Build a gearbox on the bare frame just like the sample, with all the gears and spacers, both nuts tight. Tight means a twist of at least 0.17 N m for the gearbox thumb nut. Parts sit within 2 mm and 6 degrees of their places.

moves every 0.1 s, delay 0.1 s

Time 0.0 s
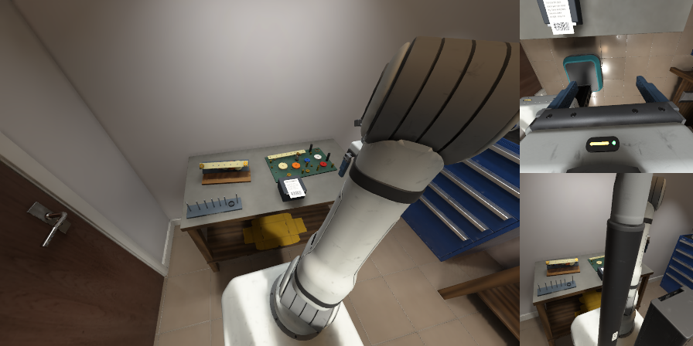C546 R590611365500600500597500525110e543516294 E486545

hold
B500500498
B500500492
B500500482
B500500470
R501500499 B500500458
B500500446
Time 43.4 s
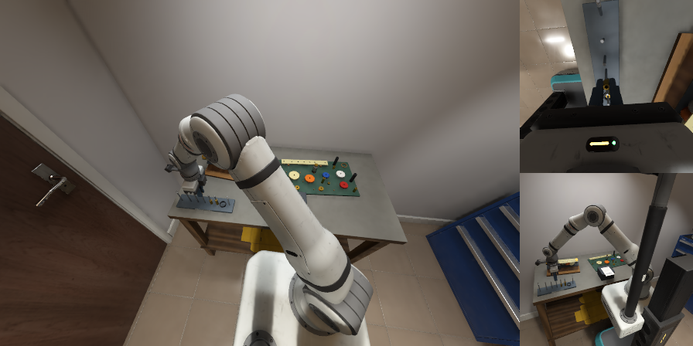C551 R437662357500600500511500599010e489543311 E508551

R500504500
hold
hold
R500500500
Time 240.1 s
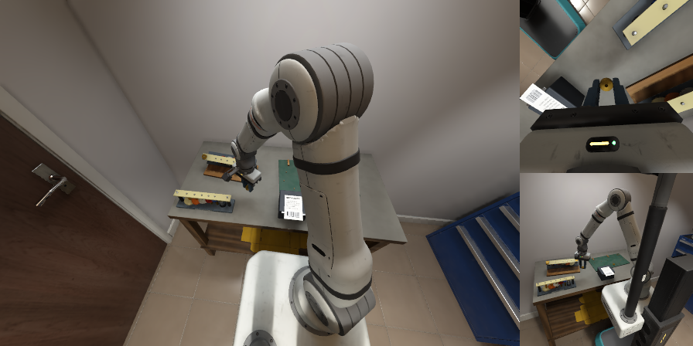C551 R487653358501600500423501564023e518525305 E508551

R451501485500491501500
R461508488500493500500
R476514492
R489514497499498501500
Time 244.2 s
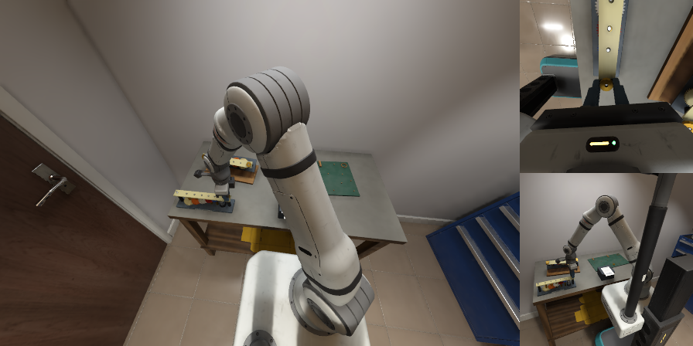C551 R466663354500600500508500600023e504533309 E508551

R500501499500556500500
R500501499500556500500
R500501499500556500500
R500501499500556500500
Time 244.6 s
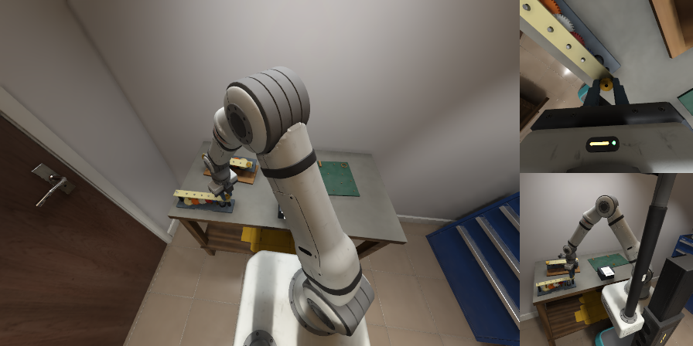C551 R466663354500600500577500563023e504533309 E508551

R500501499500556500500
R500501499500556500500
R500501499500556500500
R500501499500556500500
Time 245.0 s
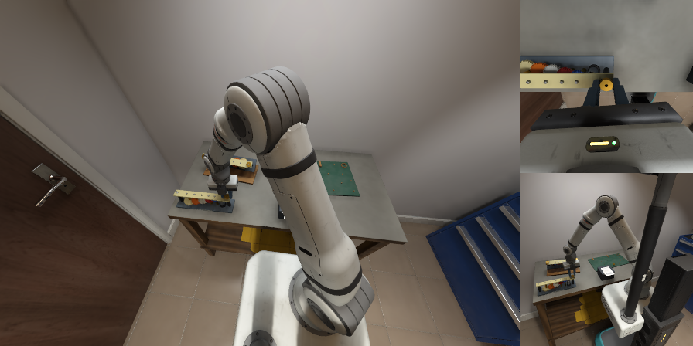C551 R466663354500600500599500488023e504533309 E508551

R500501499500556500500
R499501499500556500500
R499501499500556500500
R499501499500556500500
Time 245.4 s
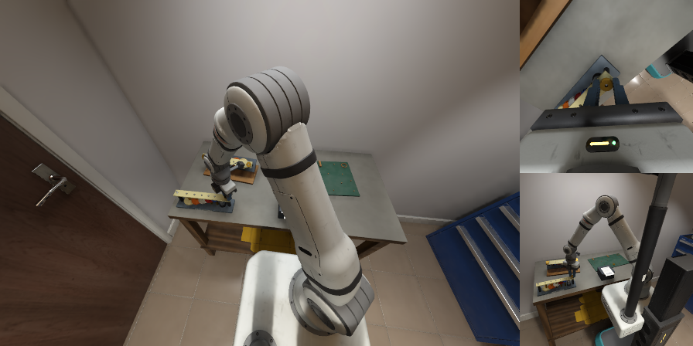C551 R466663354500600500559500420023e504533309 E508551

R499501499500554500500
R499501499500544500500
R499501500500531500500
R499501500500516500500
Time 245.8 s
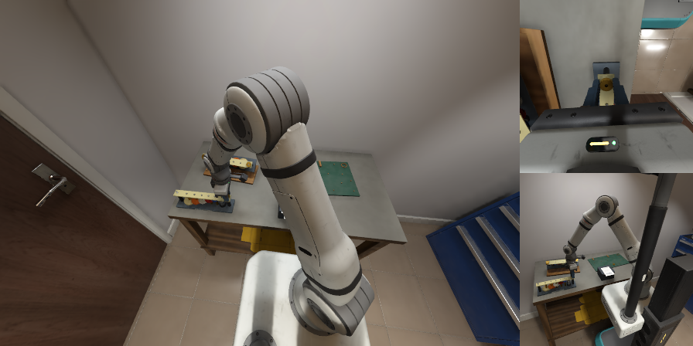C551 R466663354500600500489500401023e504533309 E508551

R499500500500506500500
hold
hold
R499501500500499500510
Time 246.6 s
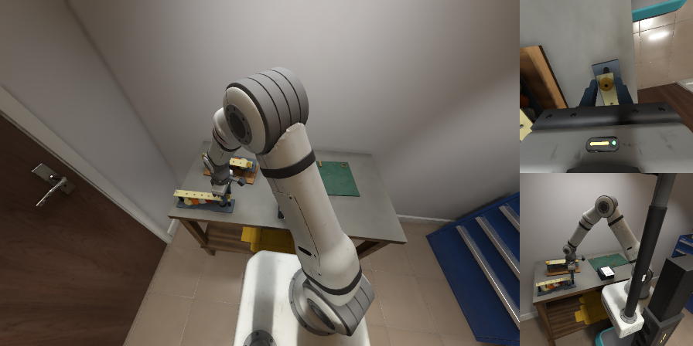C551 R466663354500600500475500403032e504533309 E508551

R500499500500490500500
R500500500500479500500
R500500500500464500500
R501500500500451500500
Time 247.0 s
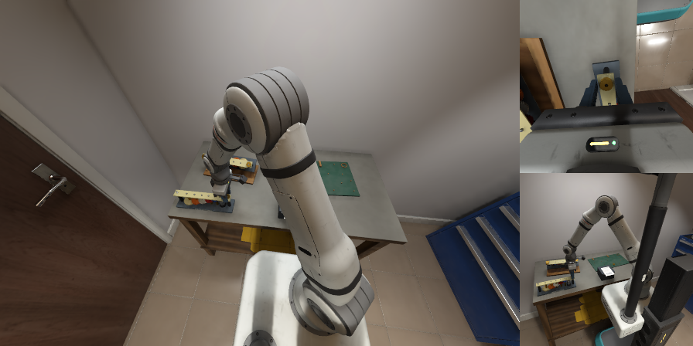C551 R466663354500600500490500401032e504533309 E508551

R501499500500445500500
R500500500499444500500
R500500500499444500500
R500500500500444500500
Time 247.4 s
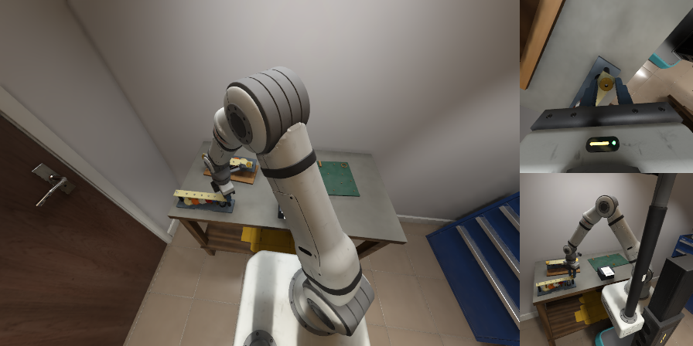C551 R466663354500600500560500420032e504533309 E508551

R500499500500445500500
R500499500500445500500
R500500500500444500500
R500500500500444500500
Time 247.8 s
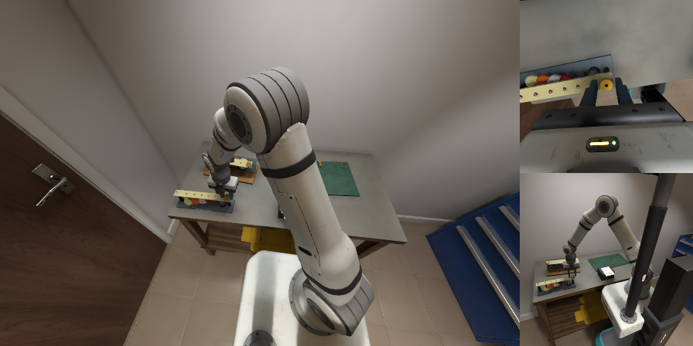C551 R466663354500600500599500488032e504533309 E508551

R500500500500444500500
R500500500500444500500
R500500500500444500500
R500499500500444500500
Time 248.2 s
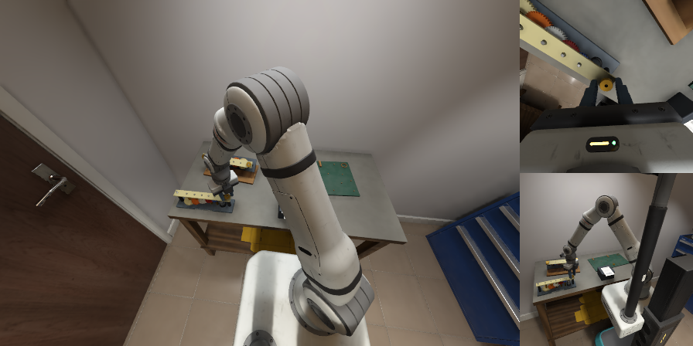C551 R466663354500600500577500564032e504533309 E508551

R500499500500444500500
R500500500500444500500
R500500500500444500500
R500500500500444500500
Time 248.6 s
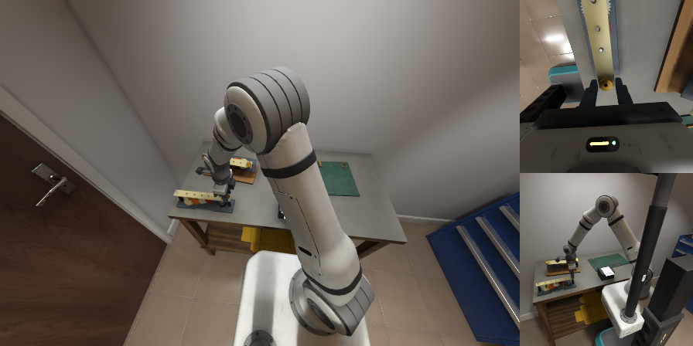C551 R466663354500600500506500600032e504533309 E508551

R500500500500444500500
R500500500500444500500
R500500500500444500500
R500499500500444500500
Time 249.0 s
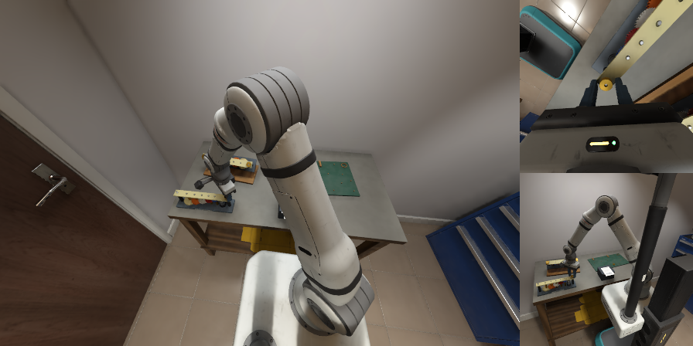C551 R466663354500600500431500573032e504533309 E508551

R500499500500445500500
R500500500500447500500
R500500500500456500500
R500500500500469500500
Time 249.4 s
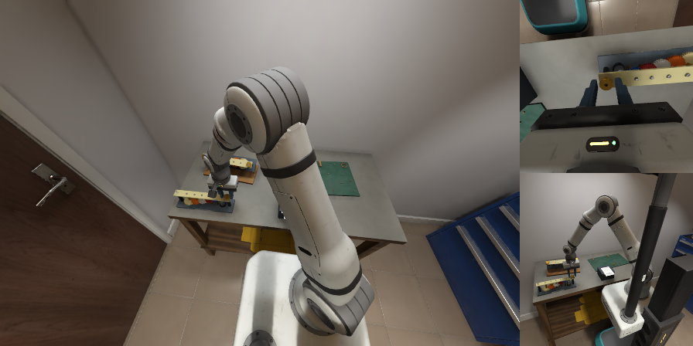C551 R466663354500600500400500502032e504533309 E508551

R500499500500484500500
hold
hold
hold
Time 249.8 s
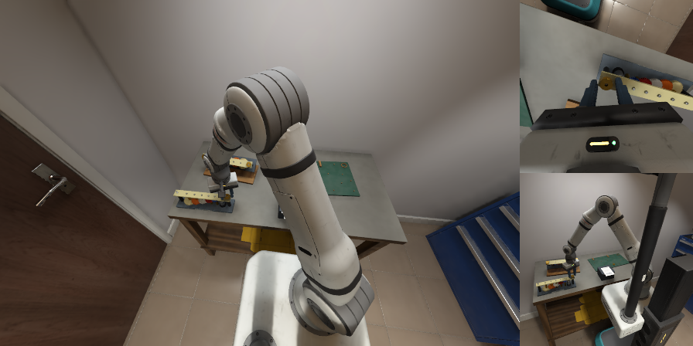C551 R466663354500600500404500473032e504533309 E508551

R501500500500500500468
hold
R500500499
hold
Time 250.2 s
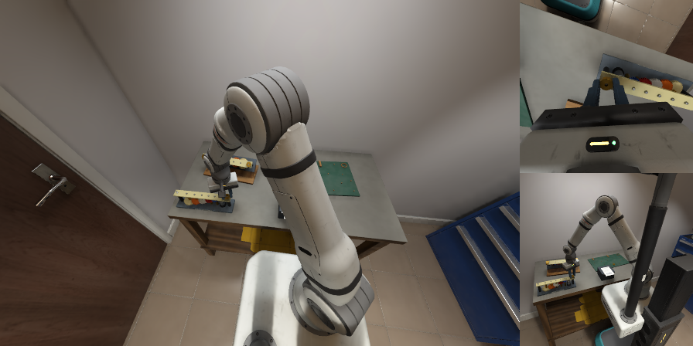C551 R466663354500600500404500473022e504533309 E508551

hold
hold
R500500500500506500500
R500500500500515500500
R500500500500529500500
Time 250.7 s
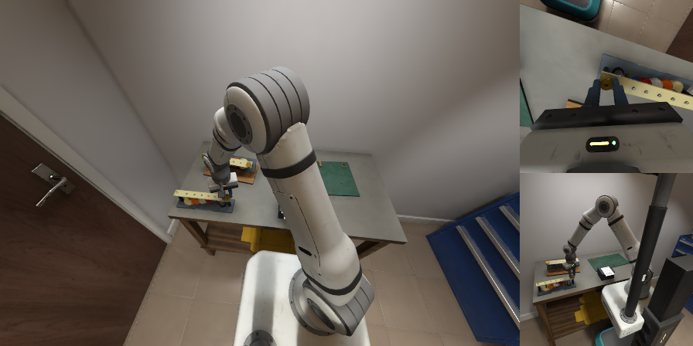C551 R466663354500600500403500476022e504533309 E508551

R500500500500544500500
R500500499500553500500
R500500499500555500500
R500500500500556500500
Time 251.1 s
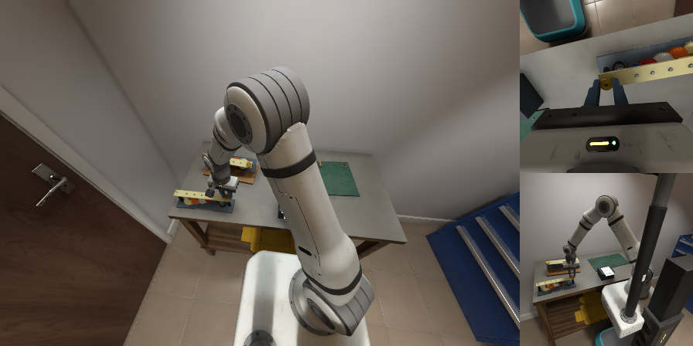C551 R466663354500600500405500532022e504533309 E508551

R500500500500556500500
R500500500500556500500
R500500500500556500500
R499500500500557500500
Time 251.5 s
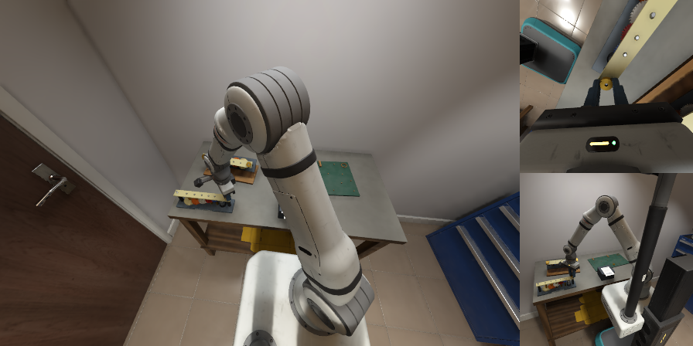C551 R466663354500600500458500591022e504533309 E508551

R499500500500557500500
R499500500500556500500
R499500501500556500500
R499500501500556500500
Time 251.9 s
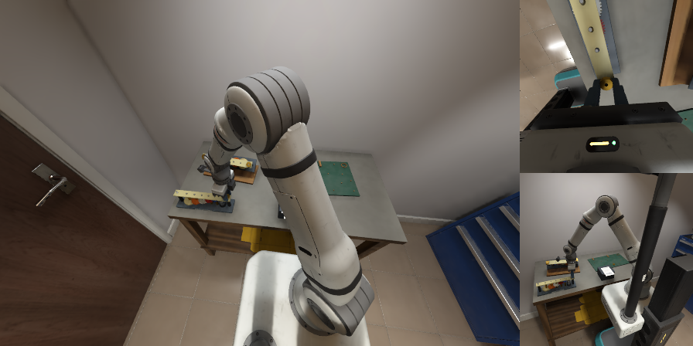C551 R466663354500600500538500593022e504533309 E508551

R499500501500556500500
R500500501500556500500
R500500501500556500500
R500500501500556499500
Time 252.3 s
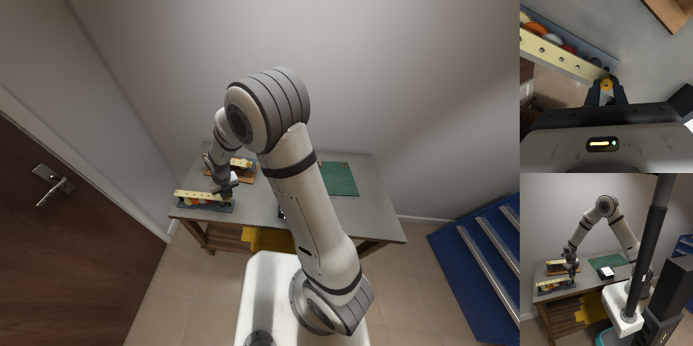C551 R466663353500600500593500536022e504533309 E508551

R500500501500557499500
R500500501500557500500
R501500501500556500500
R501500501500556500500
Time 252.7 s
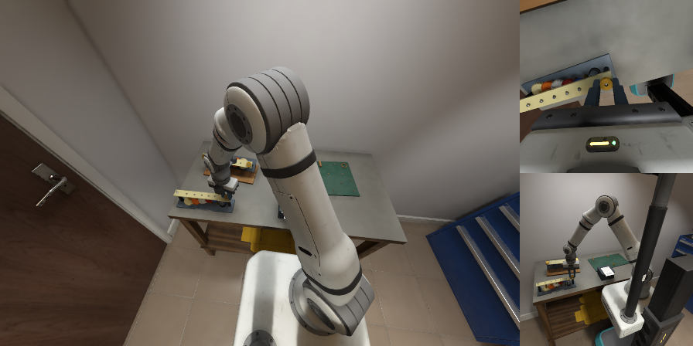C551 R466663353500600500590500456022e504533309 E508551

R501500501500556500500
R501500501500556499500
R501500501500556499500
R501500501500556500500
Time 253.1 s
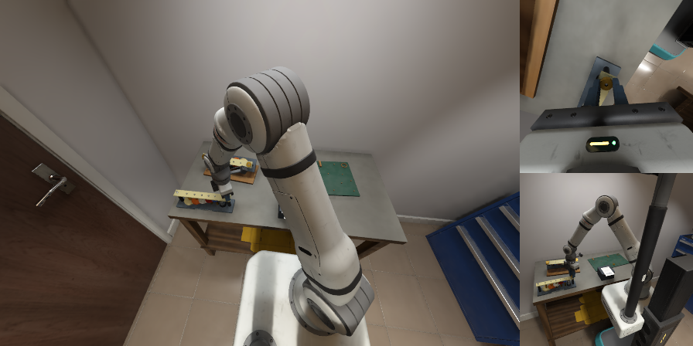C551 R466663354500600500530500405022e504533309 E508551

R501501501500556500500
R501501500500550499500
R501500500500538500500
R501500500500523500500
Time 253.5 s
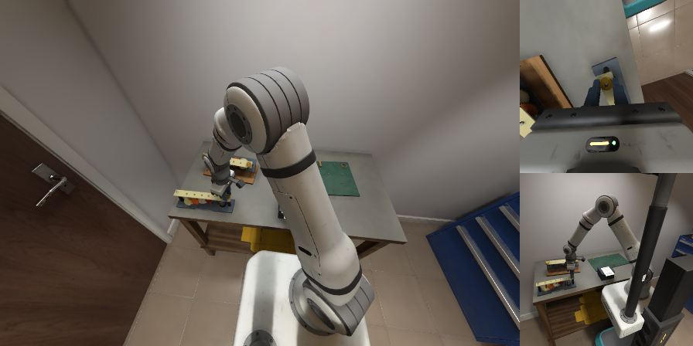C551 R466663354500600500454500411022e504533309 E508551

R501500500500510500500
hold
hold
R501500500500500499510
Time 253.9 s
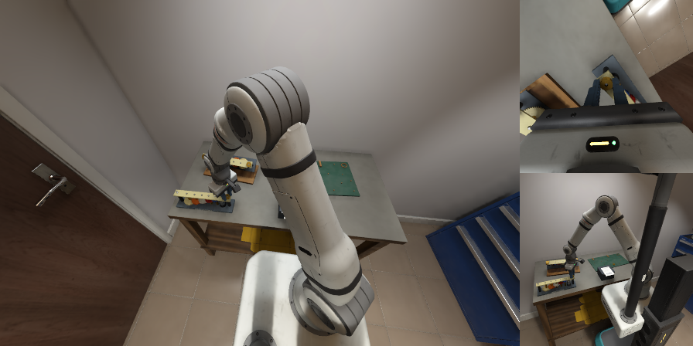C551 R466663354500600500437500423022e504533309 E508551

R501500500500500499509
hold
hold
R500500500500498500500
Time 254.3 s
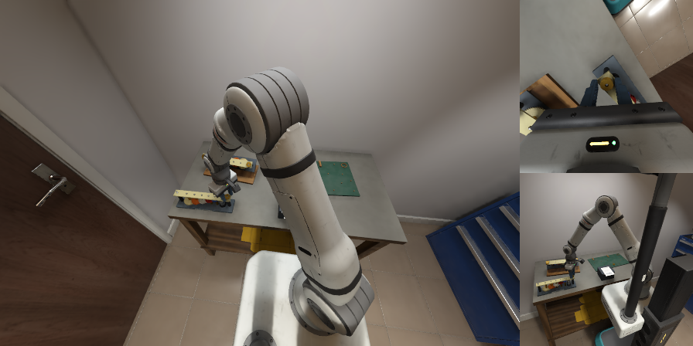C551 R466663354500600500436500423031e504533309 E508551

R500500500500490500500
R500500500500479500500
R500500500500464500500
R500500500500453500500
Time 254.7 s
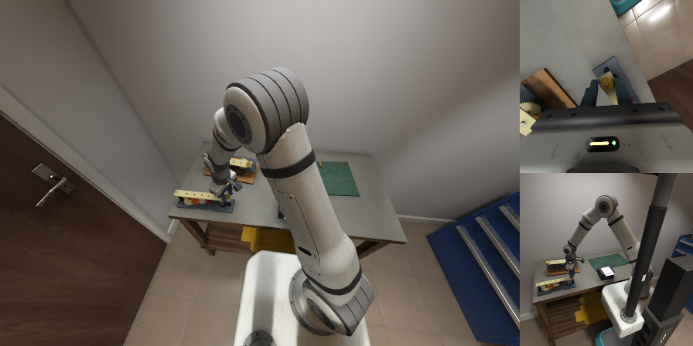C551 R466663354500600500449500414031e504533309 E508551

R500500500499447500500
R500500500499445500500
R500499500500445501500
R500499499500446501500
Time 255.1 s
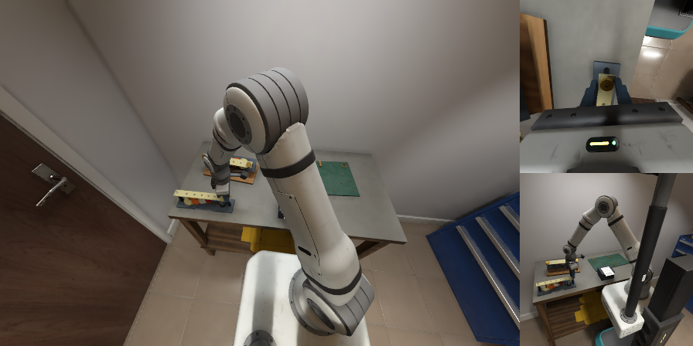C551 R466663354501600500519500402031e504533309 E508551

R500500499500446500500
R500500500500446500500
R500500500500445500500
R500500500500445500500
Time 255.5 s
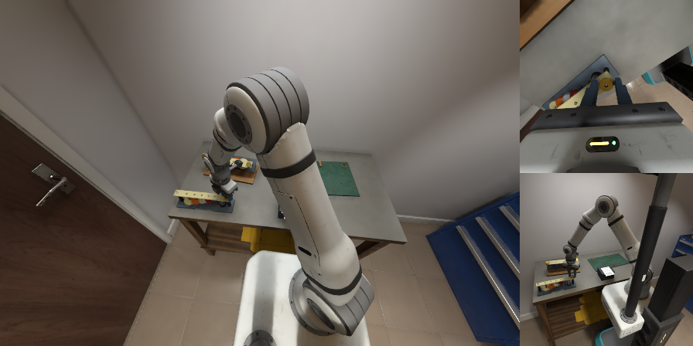C551 R466663354500600500583500444031e504533309 E508551

R500500500500446500500
R500500500500446500500
R500499500500446500500
R500499500500445500500
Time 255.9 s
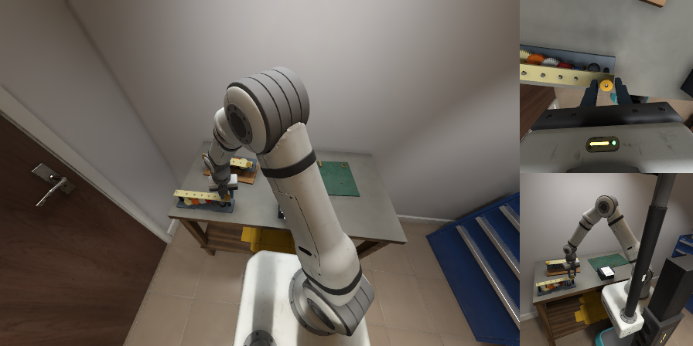C551 R466663354500600500598500520031e504533309 E508551

R500500500500445500500
R500500500500446500500
R500500500500446500500
R500500500500445500500
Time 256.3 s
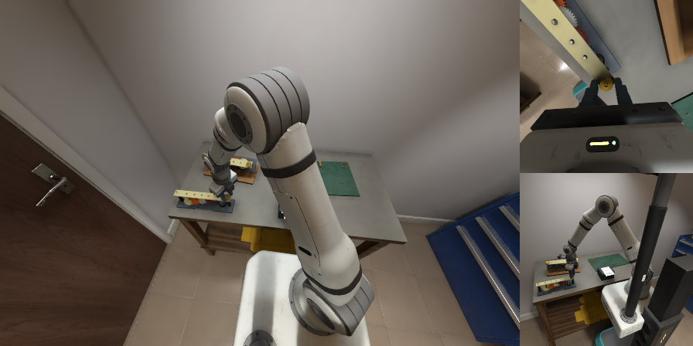C551 R466663354500600500555500584031e504533309 E508551

R500500500500445500500
R500500500500446500500
R500500500500446500500
R500500500500446500500
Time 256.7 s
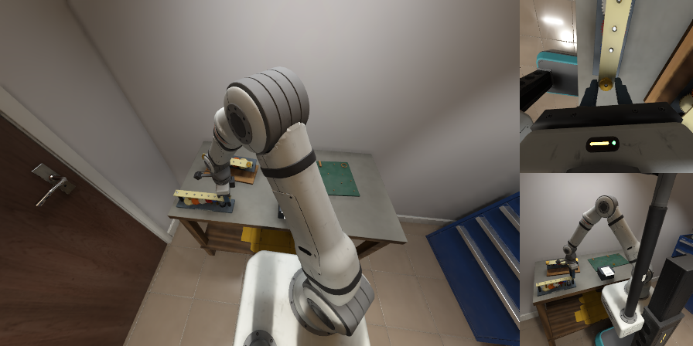C551 R466663354500600500479500598031e504533309 E508551

R500499500500445500500
R500499500500445500500
R500499500500446500500
R500500500500448500500
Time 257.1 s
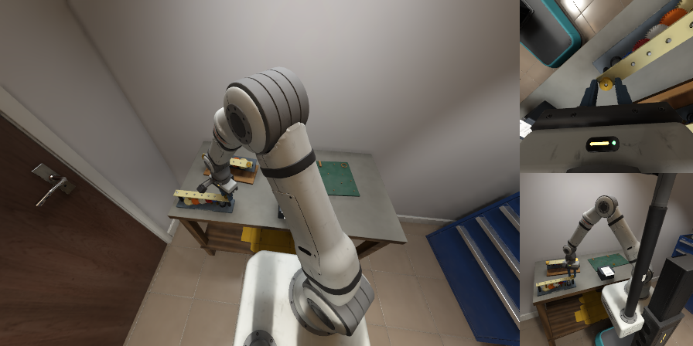C551 R466663354500600500415500553031e504533309 E508551

R500500500500458500500
R500500500500470501500
R500500500500484501500
hold
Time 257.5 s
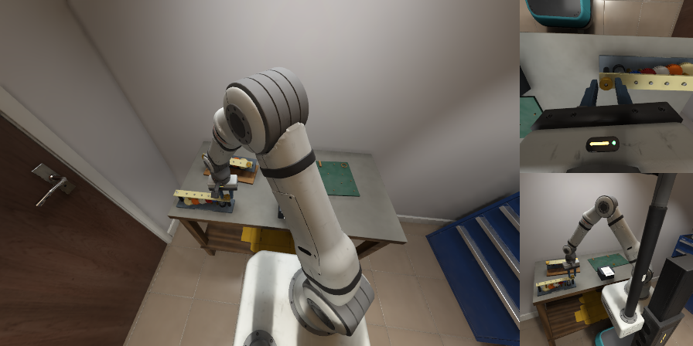C551 R466663354500600500400500495031e504533309 E508551

hold
R500500500500500500469
hold
hold
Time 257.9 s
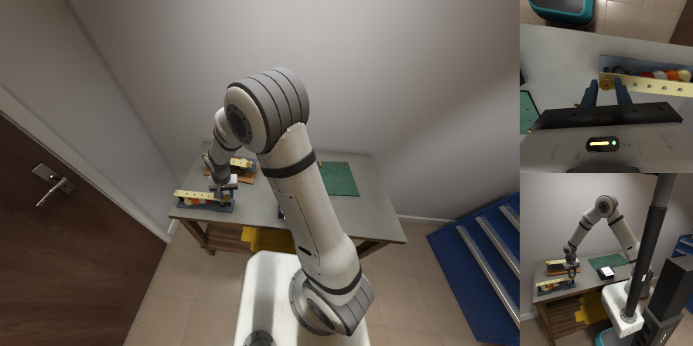C551 R466663354500600500401500490027e504533309 E508551

hold
R500499500500502500500
R500499500500510500500
R500499500500521500500
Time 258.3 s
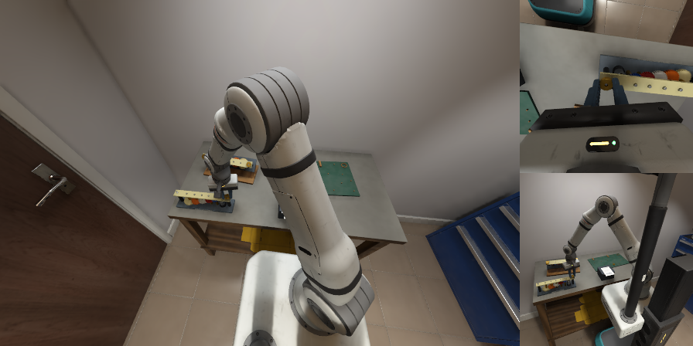C551 R466663354500600500400500491022e504533309 E508551

R500500500500536500500
R500500500500548499500
R500500500500553499500
R500500500500554500500
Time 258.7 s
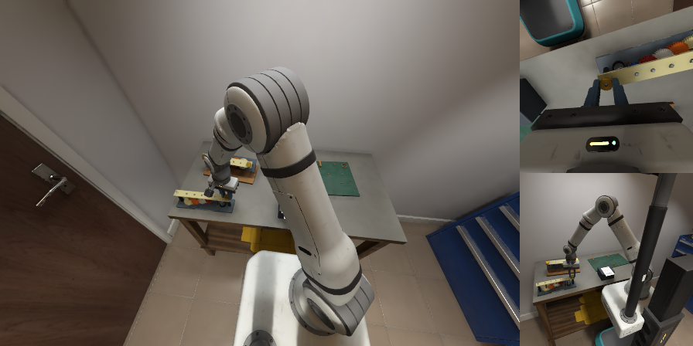C551 R466663354500600500407500538022e504533309 E508551

R500500500500555500500
R500500500500555500500
R500500500500555500500
R500500500500554500500
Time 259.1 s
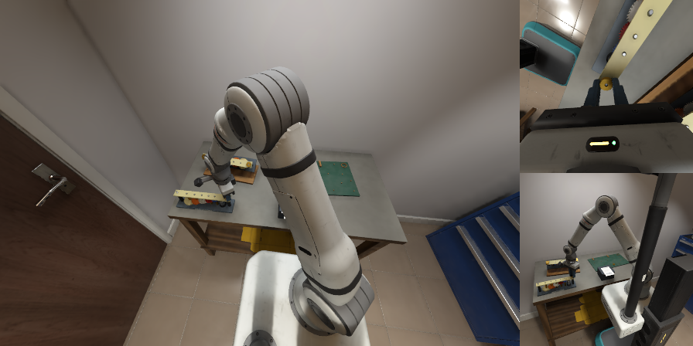C551 R466663354500600500462500592022e504533309 E508551

R500500500500554500500
R499500500500555500500
R500500501500555500500
R500500501500555500500
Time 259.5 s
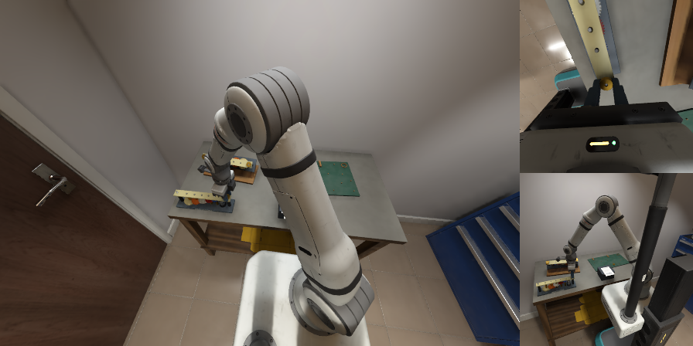C551 R466663354500600500539500592022e504533309 E508551

R500500501500555500500
R500500501500554500500
R500500501500554500500
R500500501500555500500
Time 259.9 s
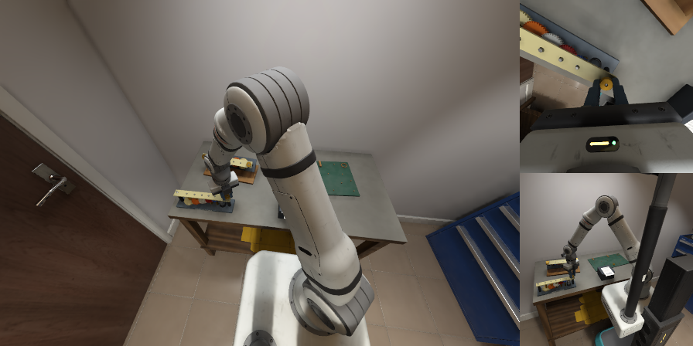C551 R466663354500600500593500537022e504533309 E508551

R500500501500555500500
R500500501500555500500
R501500501500554500500
R501500501500554500500
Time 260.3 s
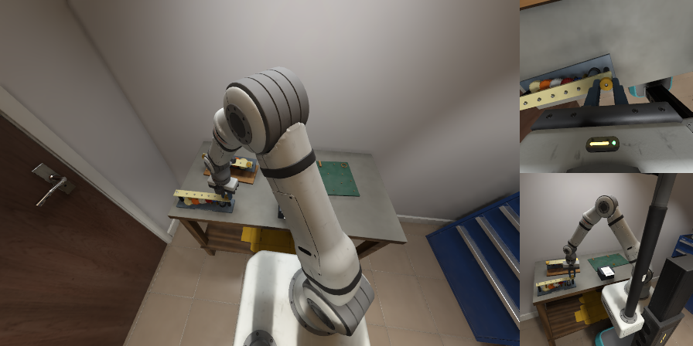C551 R466664353500600500592500460022e504533309 E508551

R501500501500555500500
R501500501500555500500
R501500501500555500500
R501500501500555500500
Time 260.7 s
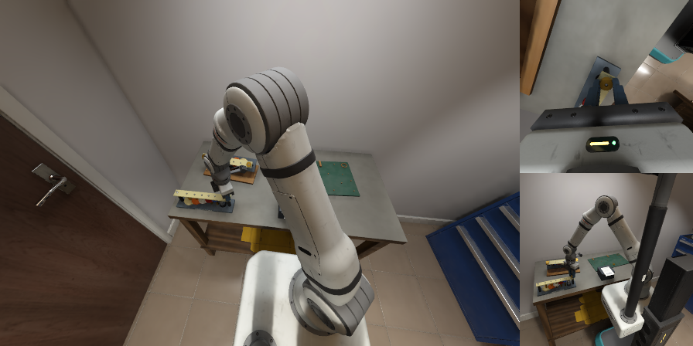C551 R466664354500600500536500407022e504533309 E508551

R501500501500555500500
R501500500500552500500
R501500500500542500500
R501500500500530500500
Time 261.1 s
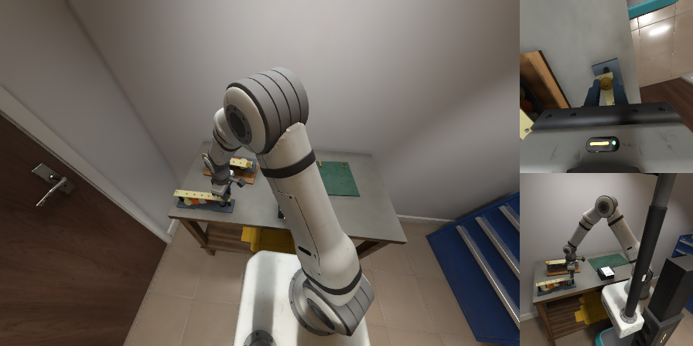C551 R466664354500600500460500409022e504533309 E508551

R501500500500516500500
hold
hold
R501500500500500500510
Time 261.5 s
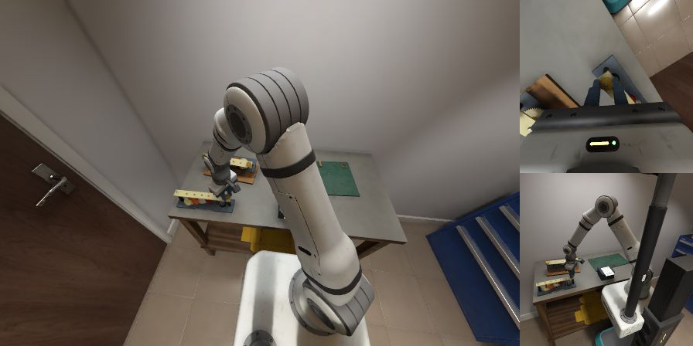C551 R466664354500600500436500423022e504533309 E508551

R501500500500500500509
hold
hold
R500500500500498500500
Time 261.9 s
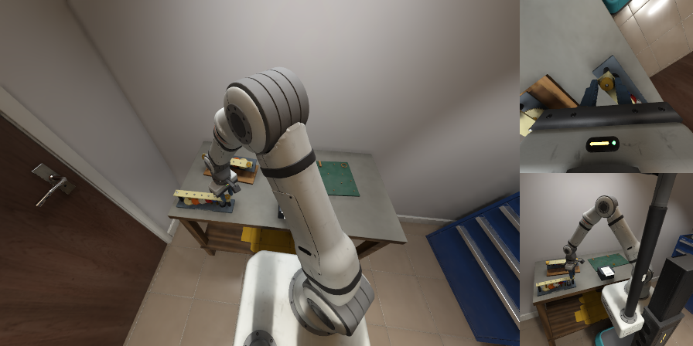C551 R466664354500600500436500424031e504533309 E508551

R500499500500490500500
R500499500500479500500
R500500500500464500500
R500500499500453500500
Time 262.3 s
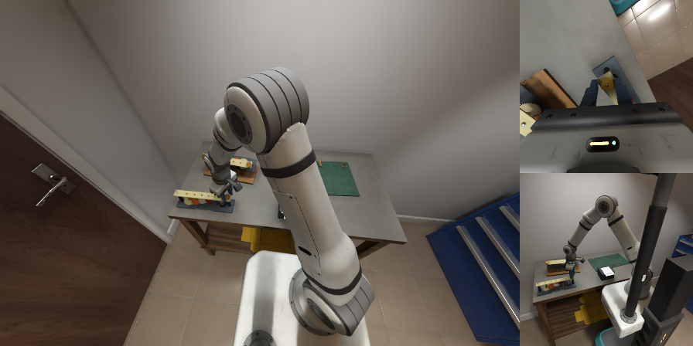C551 R466663354500600500448500415031e504533309 E508551

R500500500500447500500
R500499500500446500500
R500500500500445500500
R500500500500445500500
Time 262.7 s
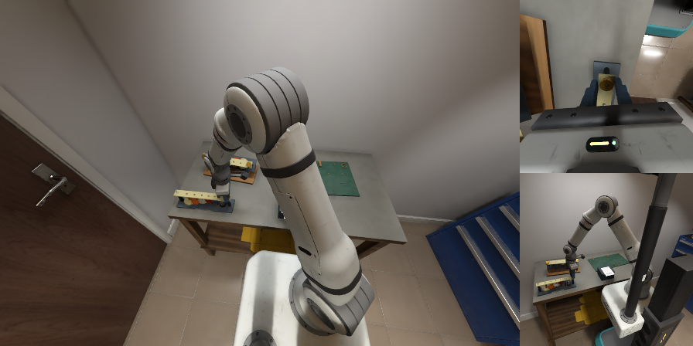C551 R466664354500600500517500402031e504533309 E508551

R500500500500446500500
R500500500500446500500
R500500500500445500500
R500500499500445500500
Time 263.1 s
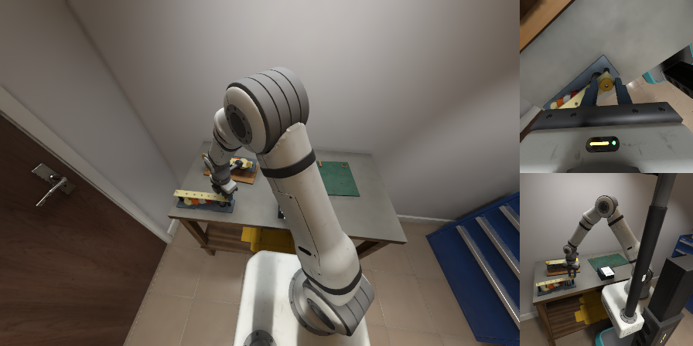C551 R466664354500600500582500443031e504533309 E508551

R500500500500446500500
R500499500500446500500
R500499500500446500500
R500500500500445500500
